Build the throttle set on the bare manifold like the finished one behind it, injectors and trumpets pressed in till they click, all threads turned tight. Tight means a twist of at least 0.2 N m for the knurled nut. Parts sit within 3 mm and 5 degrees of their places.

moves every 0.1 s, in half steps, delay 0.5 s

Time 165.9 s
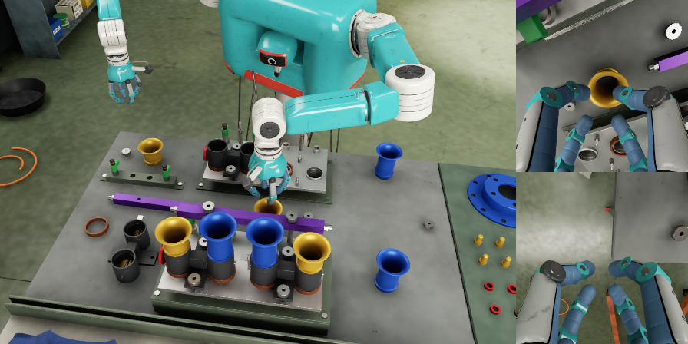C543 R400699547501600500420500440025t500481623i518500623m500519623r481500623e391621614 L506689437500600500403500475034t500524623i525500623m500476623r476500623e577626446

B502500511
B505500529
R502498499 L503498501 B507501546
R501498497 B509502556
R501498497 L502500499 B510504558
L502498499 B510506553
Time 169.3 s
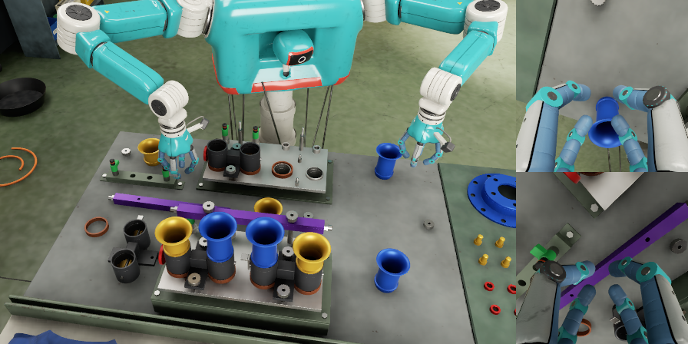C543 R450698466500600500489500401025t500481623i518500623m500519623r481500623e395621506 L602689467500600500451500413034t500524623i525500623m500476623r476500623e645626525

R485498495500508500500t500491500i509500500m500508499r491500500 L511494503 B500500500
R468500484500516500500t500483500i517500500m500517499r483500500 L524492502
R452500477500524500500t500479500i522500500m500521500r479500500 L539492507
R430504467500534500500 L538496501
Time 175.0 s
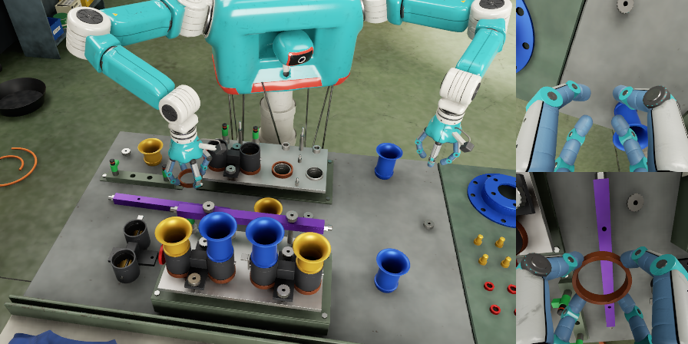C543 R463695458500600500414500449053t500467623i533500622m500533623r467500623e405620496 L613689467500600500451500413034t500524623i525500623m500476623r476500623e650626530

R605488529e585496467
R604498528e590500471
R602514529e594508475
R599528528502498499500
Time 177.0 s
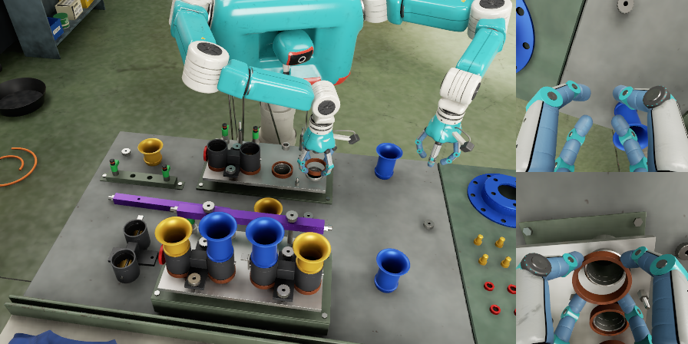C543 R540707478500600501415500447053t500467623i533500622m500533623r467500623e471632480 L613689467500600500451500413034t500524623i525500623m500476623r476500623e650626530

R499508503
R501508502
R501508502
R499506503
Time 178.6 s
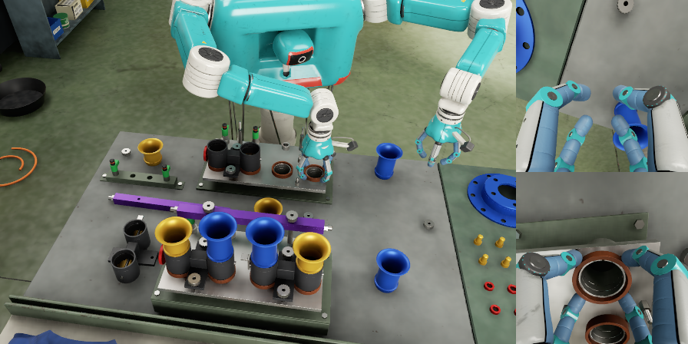C543 R539712477500600501415500447058t500464623i536500623m500535623r465500623e471635480 L613689467500600500451500413034t500524623i525500623m500476623r476500623e650626530

hold
R500488500
R500470500t500499500i501500500m500501500r499500500
R494452501498502501500t500497500i503500500m500503500r497500500
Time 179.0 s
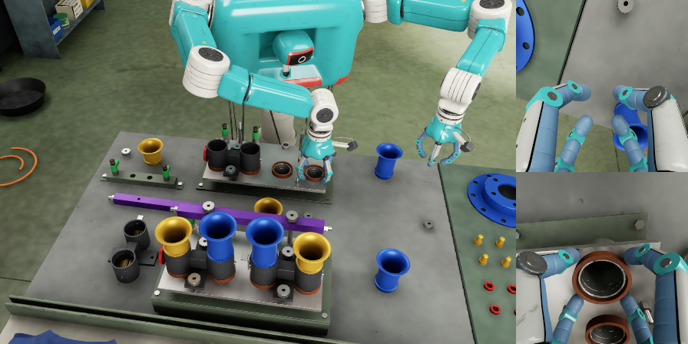C543 R539712477500600501415500447064t500461623i538500623m500539623r461500623e471635480 L613689467500600500451500413034t500524623i525500623m500476623r476500623e650626530

R483438503498506501500
R464438498500514500500
R440448496502522499500
R421456491500528500500
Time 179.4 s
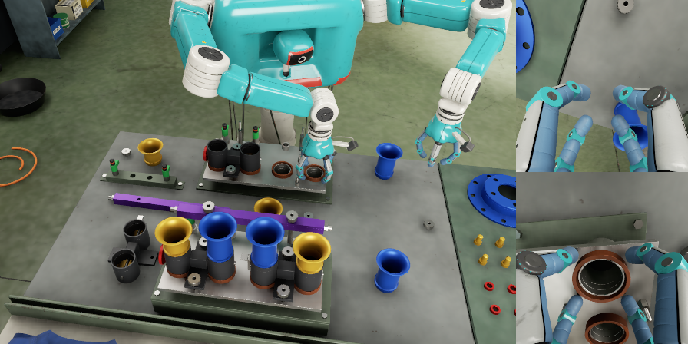C543 R540709477500600501415500447066t500460623i540500623m500540623r460500623e471633480 L613689467500600500451500413034t500524623i525500623m500476623r476500623e650626530

R410460488500532500500e411462503
R403464485500532500500
R399470482500532500500
R402480478501532502500
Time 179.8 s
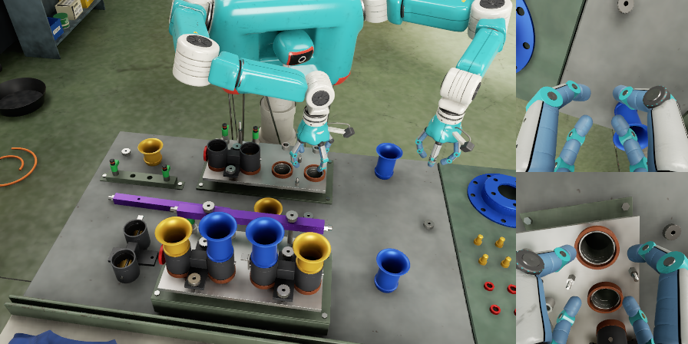C543 R532697476500600500410500456071t500458623i542500623m500542623r458500623e462625479 L614689467500600500451500413034t500524623i525500623m500476623r476500623e650626530

R400488475501534502500
R401494472500534500500
R401500469500532500500
R402506467500532500500
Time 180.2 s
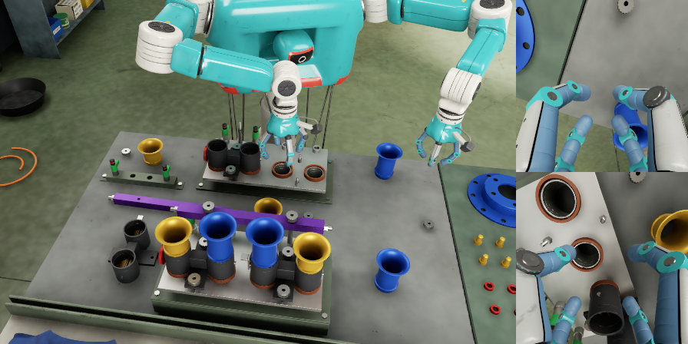C543 R511690472501600500402501479071t500458623i542500623m500542623r458500623e441618481 L613689467500600500451500413034t500524623i525500623m500476623r476500623e650626530

R404510463500534500500e438498533
R405512460500534500500
R407514459500532500500
R407518455501532502500
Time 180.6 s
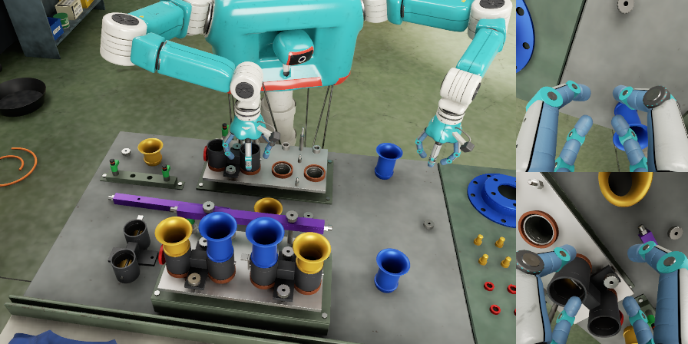C543 R489689466500600500400500505071t500458623i542500623m500542623r458500623e422617487 L613689467500600500451500413034t500524623i525500623m500476623r476500623e650626530

R412518452498532501500
R414518451498532501500
R414520451500532500500
R413522446500534500500
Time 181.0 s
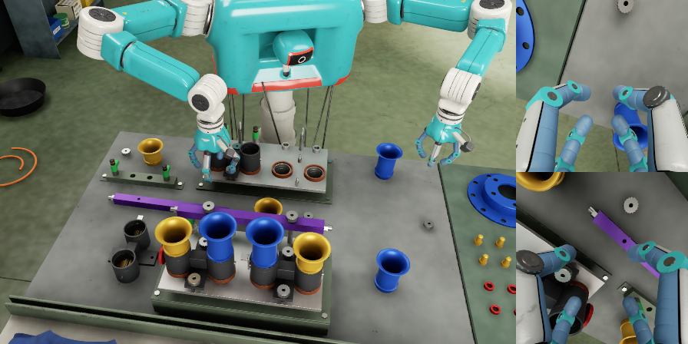C543 R468692457500600500405500530071t500458623i542500623m500542623r458500623e409618494 L614689467500600500451500413034t500524623i525500623m500476623r476500623e650626530

R418524443498532501500
R425526446498530501500
R431526450500530500500
R443522457500526500500e516518484
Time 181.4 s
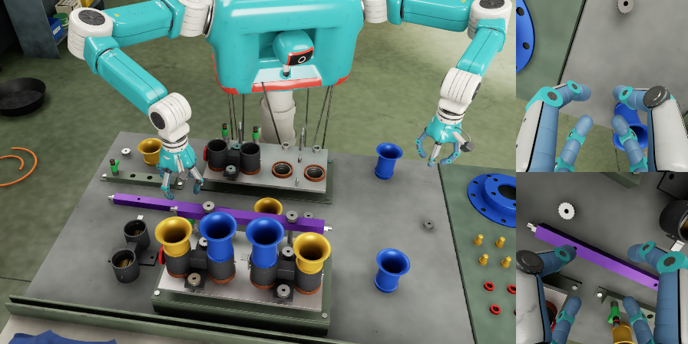C543 R448697446500600500415500553071t500458623i542500623m500542623r458500623e403622498 L613689467500600500451500413034t500524623i525500623m500476623r476500623e650626530

R460518468498518501500
R477508481498510501500
R490502494
hold
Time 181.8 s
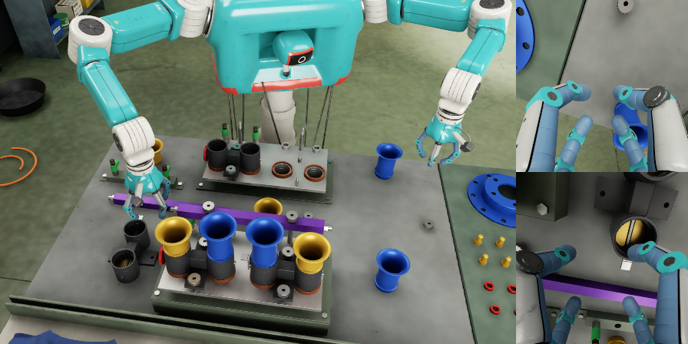C543 R431703434500600500430500572071t500458623i542500623m500542623r458500623e403627496 L613689467500600500451500413034t500524623i525500623m500476623r476500623e650626530

hold
hold
hold
R499508503
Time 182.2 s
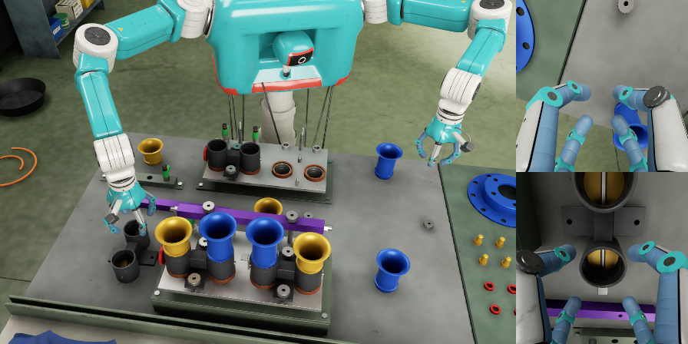C543 R426706429500600500437500578071t500458623i542500623m500542623r458500623e406629494 L613689467500600500451500413034t500524623i525500623m500476623r476500623e650626530

R499522503
R499532503
R500534500t500504500i496500500m500496500r504500500
R500528500i495500500m500495500r505500500
R499520503t500505500m500495500r505500500
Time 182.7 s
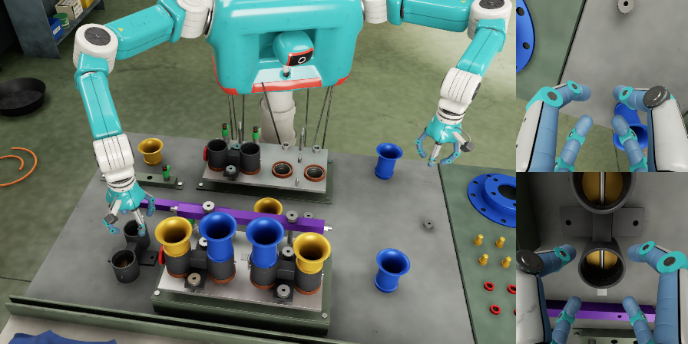C543 R426707429500600500437500578071t500458623i542500623m500542623r458500623e406629494 L613689467500600500451500413034t500524623i525500623m500476623r476500623e650626530

R499508503t500504500i495500500m500495500r505500500
Rt500504500i495500500m500495500r505500500
Rt500504500m500495500r505500500
Rt500504500i495500500m500495500r505500500
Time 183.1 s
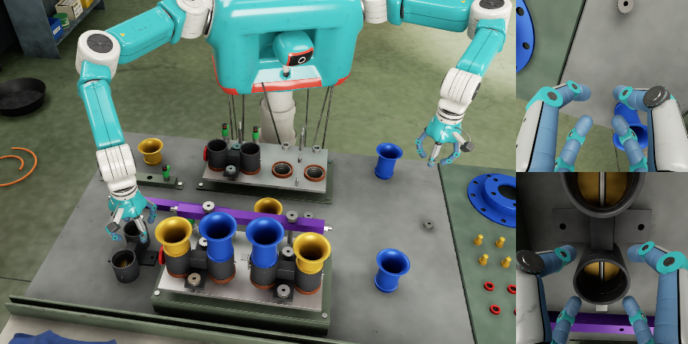C543 R425714429500600500437499577066t500460623i540500623m500540623r460500623e407633493 L613689467500600500451500413034t500524623i525500623m500476623r476500623e650626530

Rt500504500i495500500m500495500r502500500
Rt500499500i499500500m500499500r499500500
Rt500514495i480500493m500478492r522500492
Rt500529487i461500479m500460478r541500478
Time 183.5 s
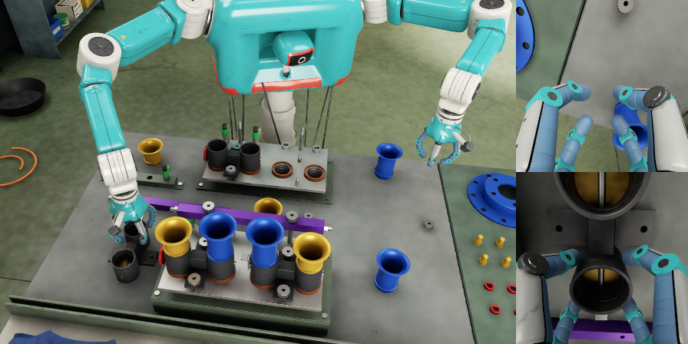C543 R425716429500600500437500577056t500465623i534500623m500535623r465500623e407634493 L613689467500600500451500413034t500524623i525500623m500476623r476500623e650626530

Rt500538477i452500463m500451462r550500462
Rt500537478i453500464m500453463r549500463
Ri454500465m500453464r549500464
Ri454500466
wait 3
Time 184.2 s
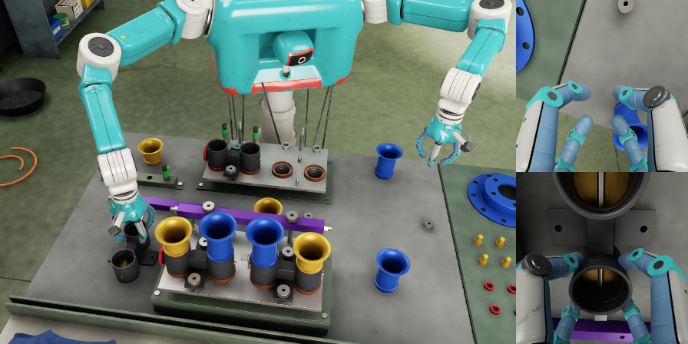C543 R425716429500600500437500578049t500468622i530500622m500530622r468500622e407634493 L613689467500600500451500413034t500524623i525500623m500476623r476500623e650626530

hold
R501494502
hold
hold
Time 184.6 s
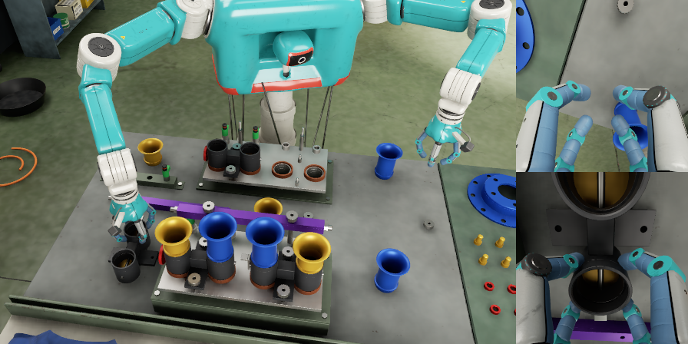C543 R425716429500600500437500578049t500468622i530500622m500530622r468500622e407634493 L613689467500600500451500413034t500524623i525500623m500476623r476500623e650626530

R502476503
R504458511500496500500
R512442528498484501500
R521430548498474501500
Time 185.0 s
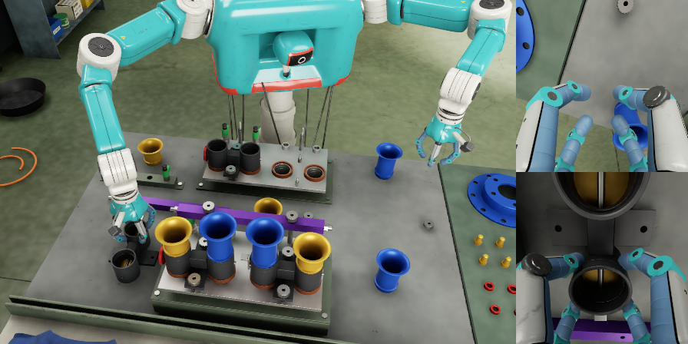C543 R425716429500600500437500578049t500468622i530500622m500530622r468500622e407634493 L613689467500600500451500413034t500524623i525500623m500476623r476500623e650626530

R529428566499468498500 L499496503
R536434578499466498500
R544440583498466501500
R549442580498464501500
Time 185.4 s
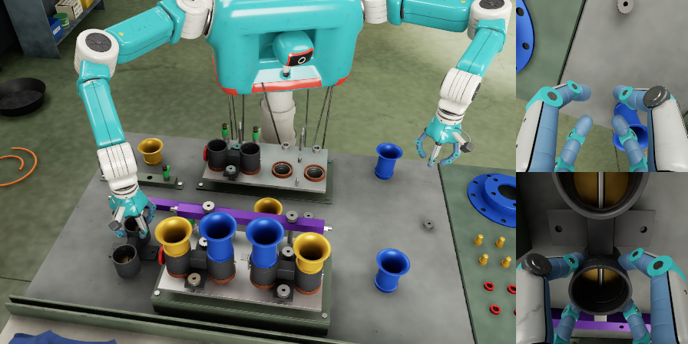C543 R427709432499600501433499574049t500468622i530500622m500530622r468500622e404630495 L613689467500600500451500413034t500524623i525500623m500476623r476500623e650626530

R555444579500464500500
R558446575499464498500e491470521
R565448571499464498500e500472512
R570450568500466500500e509478499
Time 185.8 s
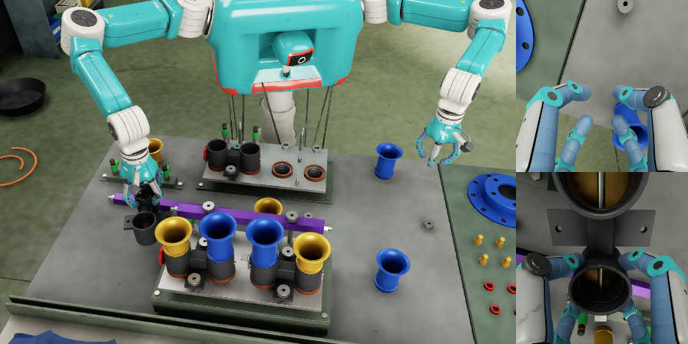C543 R434696447499600500417499555049t500468622i530500622m500530622r468500622e396621505 L613689467500600500451500413034t500524623i525500623m500476623r476500623e650626530

R579456565500464500500e518480487
R584466557499464498500i454499466m499453465r549499464
R592480551499466498500i454499466m499453465r549499464
R597492543500466500500i454499466m499453465r549499464
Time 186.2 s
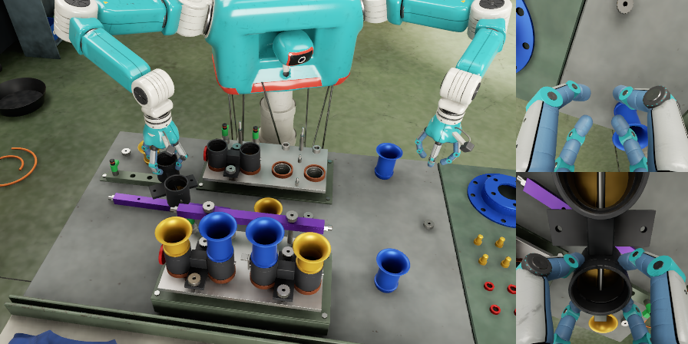C543 R447685464500600500405500530049t500468622i530500622m500530622r468500622e394614509 L613689467500600500451500413034t500524623i525500623m500476623r476500623e650626530

R601496534500464500500i454499466m499453465r549499464
R603498526499464498500i454499466m499453465r549499464e581498441
R605500518499464498500i454499466m499453465r549499464e590500443
R607502512501464497500i454499466m499453465r549499464e595504449
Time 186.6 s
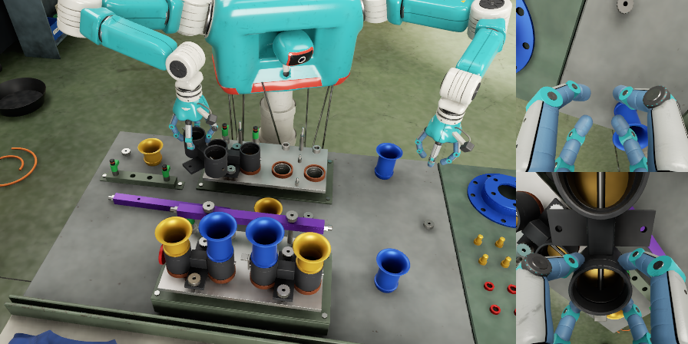C543 R466679476499600500400499503049t500468622i530500622m500530622r468500622e401611504 L613689467500600500451500413034t500524623i525500623m500476623r476500623e650626530

R606508503501464497500i454499466m498453465r549499464e597510455
R600516497499466498500i454499466m498453465r549499464e595514464
R583532496499468498500i454499466m498453465r549499464
R566546494499470498500i454499466m498453465r549499464
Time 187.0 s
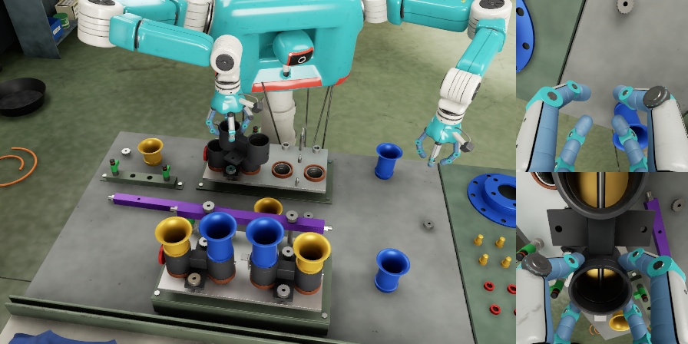C543 R488679482499600500403499476049t500468622i530500622m500530622r468500622e419611490 L613689467500600500451500413034t500524623i525500623m500476623r476500623e650626530

R545546494498476497500i454499466m498453465r549499464
R532534495498484497500i454499466m498453465r549499464
R515514498499492498500i454499465m498453465r549499464
Ri454499465m498453465r549499464
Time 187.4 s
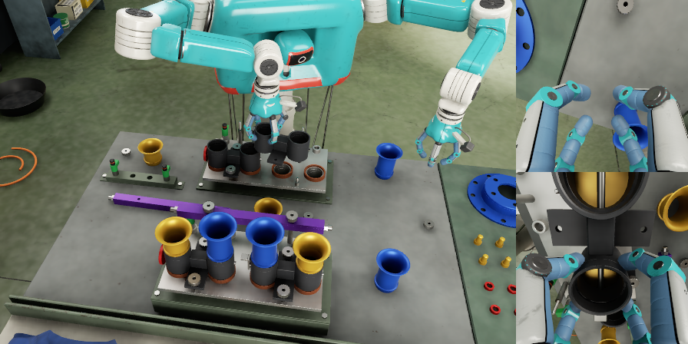C543 R510685482499600501413499451049t500468622i530500622m500530622r468500622e440615482 L613689467500600500451500413034t500524623i525500623m500476623r476500623e650626530

Ri454498466m498453465r549499464
Ri454498466m498453465r549498464
Ri454498466m498453465r549498464
Ri454498466m498453465r549498464
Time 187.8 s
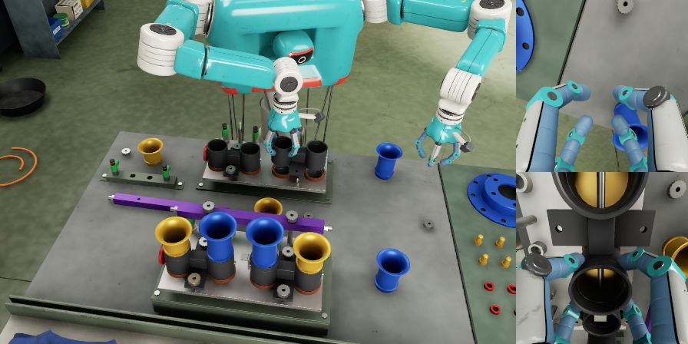C543 R517693480499600500420500440049t500468622i530500622m500530622r468500622e448621479 L613689467500600500451500413034t500524623i525500623m500476623r476500623e650626530

Ri454498466m498453465r549498464
R499496503i454498466m498453465r549498464
Ri454498466m498453465r549498464
Ri454498466m498454465r549498464
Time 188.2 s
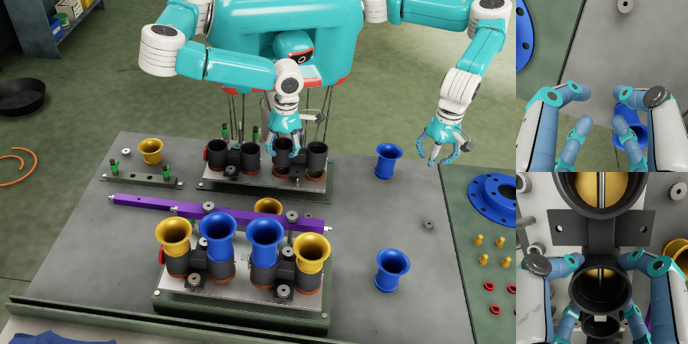C543 R517693480499600500420500440049t500468622i530500622m500530622r468500622e448621479 L613689467500600500451500413034t500524623i525500623m500476623r476500623e650626530

Ri454498466m498454465r549498464
Ri454498466m498454465r549498464
R501496502498500497500i454498466m498454466r549498464
R504500502i454498466m498454466r549498464
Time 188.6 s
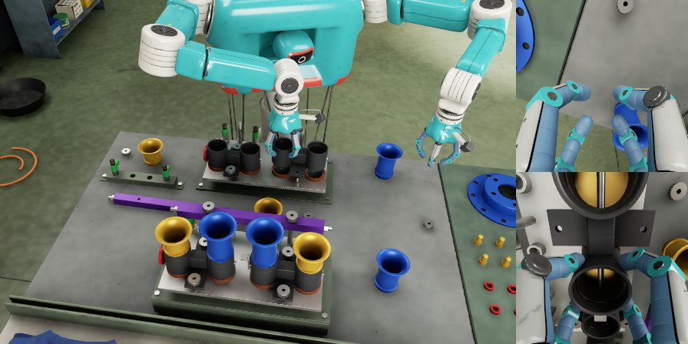C543 R517693480499600500420500440049t500468622i530500622m500530622r468500622e448621479 L613689467500600500451500413034t500524623i525500623m500476623r476500623e650626530

R504504502i454498466m498454466r549498464
R501506502i454498466m498454465r549498463
R501506502i454498466m498454465r549498463
R499504503i454498466m498454466r549498463
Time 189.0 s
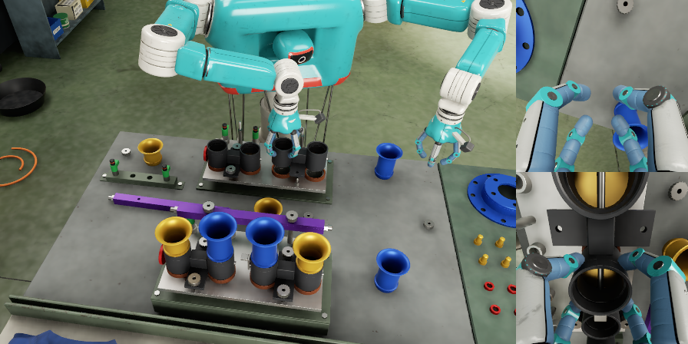C543 R517694480500600500420500440049t500468622i530500622m500530622r468500622e448621479 L613689467500600500451500413034t500524623i525500623m500476623r476500623e650626530

R499504503i454498466m498454466r549498463
R499506503i454498466m498454466r549498463
R501506502i455498466m498454466r549498463
R501506502t500537478i455498466m498454466r549498463
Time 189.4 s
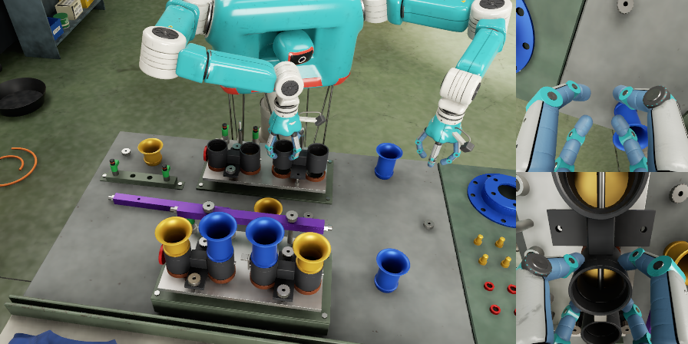C543 R518696480500600500420500440049t500468622i530500622m500530622r468500622e448622479 L613689467500600500451500413034t500524623i525500623m500476623r476500623e650626530

R499506503i455498466m498454466r549498463
R499502503i455498466m497454466r549498463
R501498502i455498467m497454466r549498463
Ri455498467m497454466r549498463
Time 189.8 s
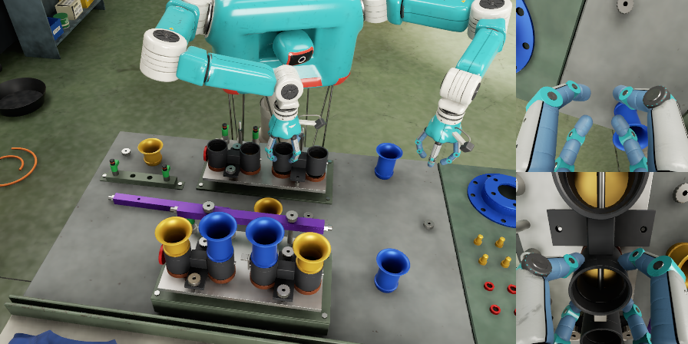C543 R518698480500600500420500440049t500468622i530500622m500530622r468500622e449624479 L613689467500600500451500413034t500524623i525500623m500476623r476500623e650626530

Ri455498467m497454466r549498463
Ri455498467m497454466r549498463
R501498502500500500500t500523491i470498486m498470486r533498485
Rt500502500i497500500m500496500r504500500
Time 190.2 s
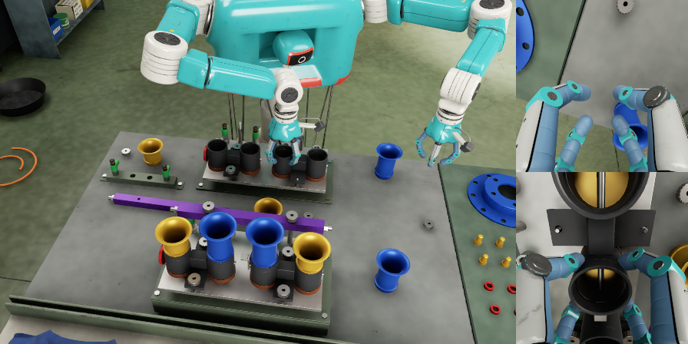C543 R518700480500600500420500440049t500468622i530500622m500530622r468500622e449625479 L613689467500600500451500413034t500524623i525500623m500476623r476500623e650626530

Rt500499500i501500500m500501500r499500500
R501496502500500500500t500497500i502500500m500502500r498500500
Rt500497499i503500499m500502499r498500499
Rt500494500i507500500m500507500r495500500
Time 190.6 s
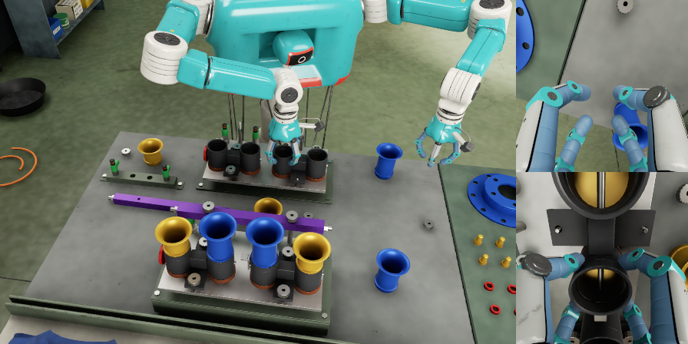C543 R518700480500600500420500440049t500468622i530500622m500530622r468500622e449625479 L613689467500600500451500413034t500524623i525500623m500476623r476500623e650626530

R499498503i507500500m500508500r494500500
Rm500506500r496500500
Rr498500500
hold
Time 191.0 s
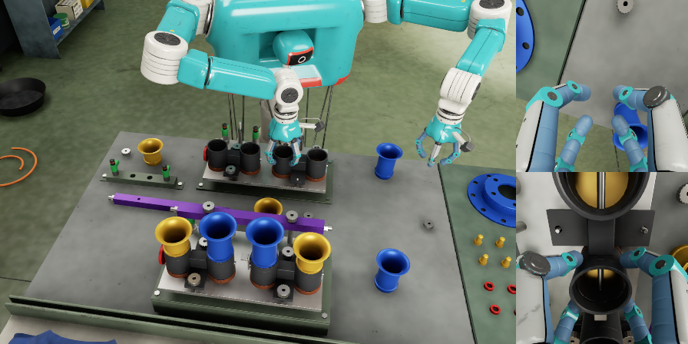C543 R518700480500600500420500440056t500465622i533500623m500534623r464500623e449625479 L613689467500600500451500413034t500524623i525500623m500476623r476500623e650626530

R498490501
R498476501
R497458502
R490444503
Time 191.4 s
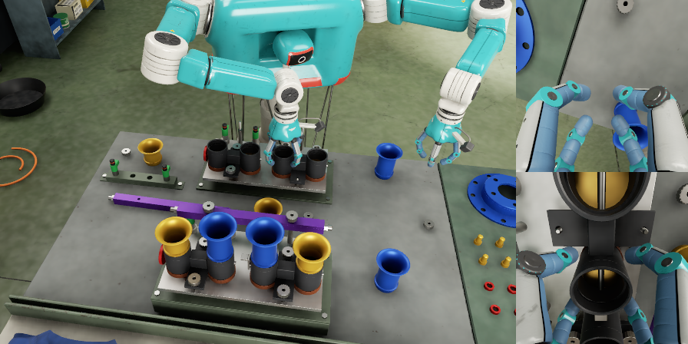C543 R518700480500600500420500440067t500460622i539500623m500541623r460500623e449625479 L613689467500600500451500413034t500524623i525500623m500476623r476500623e650626530

R475444505
R454458508
R432472510
R415480510e419480524
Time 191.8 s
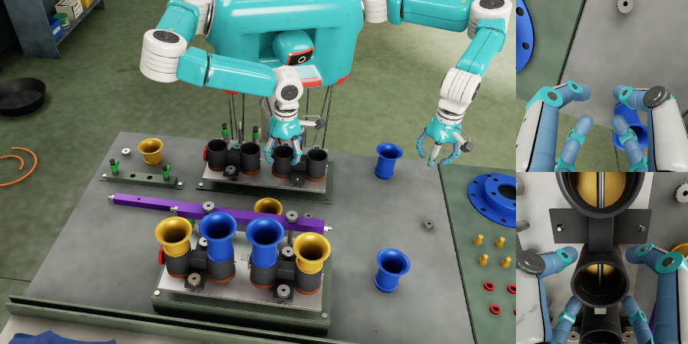C543 R518696480500600500420500440068t500460622i540500623m500541623r460500623e448622479 L613689467500600500451500413034t500524623i525500623m500476623r476500623e650626530

R408486512501500502500
R410492513
R424498512
R442500508
